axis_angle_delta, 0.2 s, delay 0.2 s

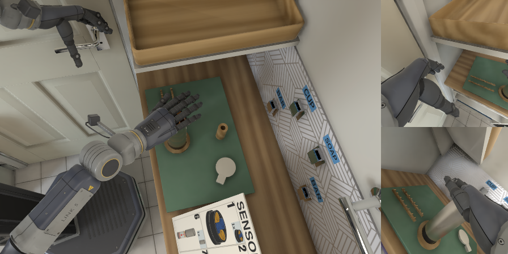R 473 14 105, 42 14 -90, 83 33 44, 29, tips 56 104 74, 27 143 97, 4 153 102, -18 144 98, -40 122 86. L 352 226 242, 27 -34 -90, -77 -63 1, 96, tips 15 12 123, 21 -106 124, 4 -106 125, -13 -107 122, -28 -104 102. Base. Camera 410 -261 786, 15 34 -93, 93 -36 2

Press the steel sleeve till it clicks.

right position: 0.9 -1.8 3.3; rotation: 0.66 0.30 -0.69 9.4; gripper: 3.0; thumb: 0.0 0.0 0.0; middle: 0.0 0.0 0.0; ring: 0.0 0.0 0.0; little: 0.1 -0.1 0.1
left position: 0.2 0.0 0.0; rotation: -0.13 0.99 0.01 0.1
base: 0.0 0.0 0.0
